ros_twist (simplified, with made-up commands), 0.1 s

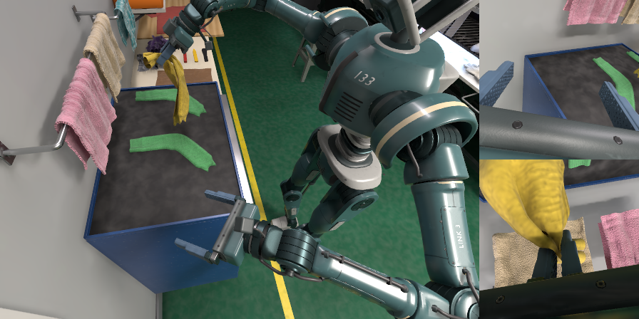R 603 -249 1230, 71 11 -70, -14 99 1, 7. L 535 264 1161, 80 -54 -24, -56 -83 0, 110. Base. Camera 506 489 1639, -14 -60 -79, -98 18 4

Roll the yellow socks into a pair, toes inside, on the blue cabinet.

right_twist: {linear: {x: -0.045, y: 0.064, z: 0.100}, angular: {x: -0.01, y: -0.16, z: 0.15}}
right_gripper: {position: 0.006}
left_twist: {linear: {x: 0.000, y: 0.000, z: 0.000}, angular: {x: 0.00, y: 0.00, z: 0.00}}
left_gripper: {position: 0.110}
cmd_vel: {linear: {x: 0.000, y: 0.000}, angular: {z: 0.00}}
